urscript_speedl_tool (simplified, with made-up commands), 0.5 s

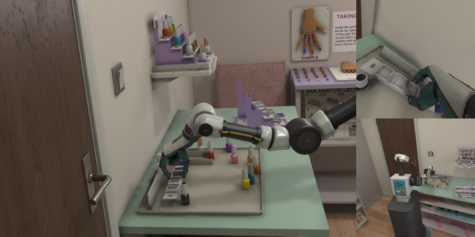R -61 641 1364, 0 100 0, -99 0 17, 32, tips 15 22 124, 23 68 125, 6 69 125, -10 41 58, -22 40 52. Base. Camera 691, -3 31 95, 100 8 0

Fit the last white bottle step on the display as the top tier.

speedl(in_tool([-0.071, -0.015, -0.123, 0.00, 0.00, 0.00]), a=5)
rq_move(211)
set_thumb([0.000, 0.000, 0.000])
set_index([0.000, 0.000, 0.000])
set_middle([0.000, 0.000, 0.000])
set_ring([-0.001, 0.002, -0.002])
set_little([-0.001, 0.002, -0.002])
set_base([0.000, 0.000, 0.000])
